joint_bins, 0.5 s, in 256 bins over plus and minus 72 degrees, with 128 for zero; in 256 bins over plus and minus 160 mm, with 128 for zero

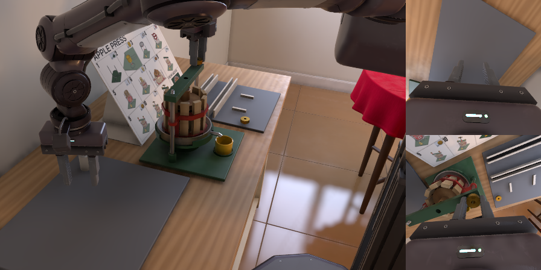R joints 98 29 -110 90 -74 6 162, 511 -132 242, 0 0 -100, -20 -98 0, 28. L joints 95 49 -125 75 -61 11 53, 533 374 164, 0 0 -100, 91 42 0, 42. Torso joints 823. Base. Camera 99 827 663, 31 -78 -55, -92 -40 5

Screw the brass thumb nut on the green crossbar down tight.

128 128 128 128 128 128 128 102 128 128 128 128 128 128 128 97 128 128 128 128
